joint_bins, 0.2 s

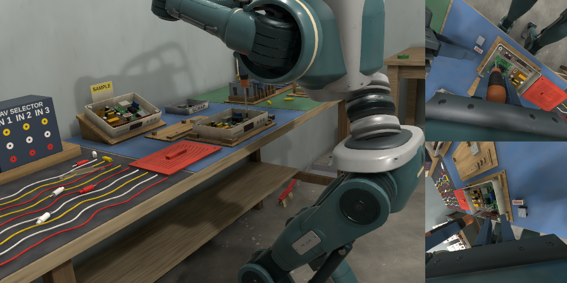R joints 92 80 -97 127 -60 57 -144, 344 -187 118, 0 67 -75, -1 -75 -67, 20. L joints 109 -1 -92 93 -71 86 -66, 342 -100 177, -1 -1 -100, -36 93 0, 29. Torso joints 291. Base. Camera -381 975 376, 60 -74 -31, -79 -61 -8

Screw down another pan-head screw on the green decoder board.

128 128 128 128 128 128 128 46 135 126 121 125 135 122 208 0 128 128 128 128
